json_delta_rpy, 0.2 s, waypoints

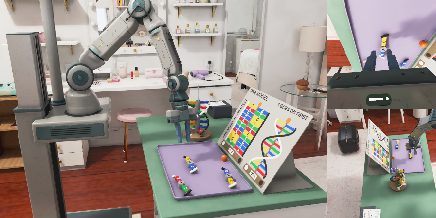R 473 -218 853, 6 -30 -95, 98 20 0, 26. Base. Camera 259 -1268 1319, 12 95 -30, 99 -13 -2

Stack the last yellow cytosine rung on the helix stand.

{"arm": {"position": {"x": 11.5, "y": -19.7, "z": -26.0}, "rotation": {"roll": -0.2, "pitch": -0.4, "yaw": -9.7}}, "base": {"forward": -0.1, "left": 0.0, "turn_left": 0.0}}
